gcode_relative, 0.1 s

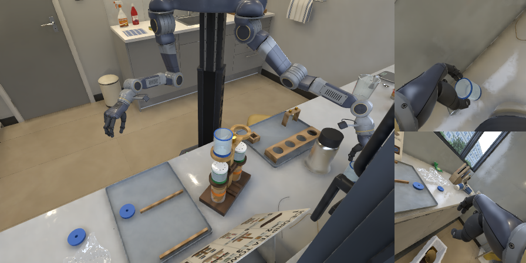R 543 -278 164, 41 -5 -91, 90 -11 42, 50, tips 15 14 124, 24 80 125, 6 79 125, -10 40 66, -21 39 60. L 390 759 112, -1 0 -100, -82 -58 0, 59, tips 15 -10 125, 24 -84 126, 7 -83 125, -10 -40 66, -22 -39 59. Base. Camera 1155 310 800, -73 -24 -64, -30 95 -1

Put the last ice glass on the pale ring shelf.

T1 G91 G1 X0.0 Y0.0 Z0.0 A0.0 B0.0 C0.0 S50.6
T2 G91 G1 X-0.2 Y-0.5 Z-6.3 A0.0 B0.0 C0.0 S45.6
T2 M100 (thumb) 0.0 -2.4 0.0
T2 M100 (index) 0.0 -1.4 0.0
T2 M100 (middle) 0.0 -2.0 0.0
